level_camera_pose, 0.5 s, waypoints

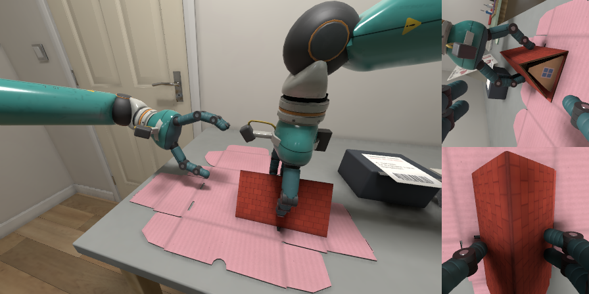R 114 199 221, 2 100 9, 25 -9 96, 58, tips 0 -38 145, 12 37 146, -12 38 147. L -19 140 284, 90 30 -30, -35 93 -9, 100, tips 0 59 146, 12 -58 147, -12 -58 147. Base. Head 6 25. Camera 1048, 0 42 91, 100 0 0
R529550305502600509525491596058t500500500i500500500m500500500 L495535321590530470465593491100t500500500i500500500m500500500 B500500500 E500500

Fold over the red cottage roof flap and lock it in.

R529551305501600505526495597057m500498499
